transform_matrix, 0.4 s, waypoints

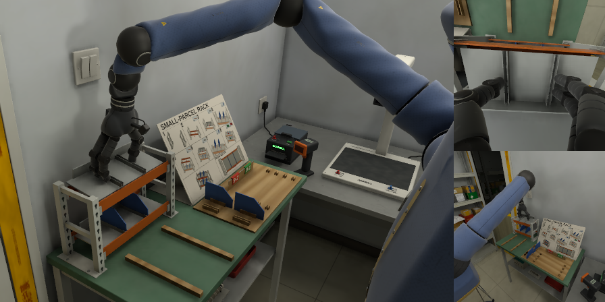R 881 74 228, 14 2 -99, -1 100 2, 95, tips 0 -60 177, 15 58 178, -15 58 178. Base. Camera 150 787 769, 43 -79 -44, -86 -50 6
matrix: -0.990 -0.012 0.143 0.881 -0.010 1.000 0.018 0.074 -0.143 0.016 -0.990 0.228; gripper: 0.095; thumb: 0.000 -0.060 0.177; index: 0.015 0.058 0.178; middle: -0.015 0.058 0.178
base: 0.000 0.000 0.000

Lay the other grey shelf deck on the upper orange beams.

matrix: -0.990 -0.004 0.144 0.880 -0.003 1.000 0.006 0.075 -0.144 0.005 -0.990 0.227; gripper: 0.080; thumb: 0.000 -0.030 0.174; index: 0.015 0.034 0.176; middle: -0.015 0.034 0.176
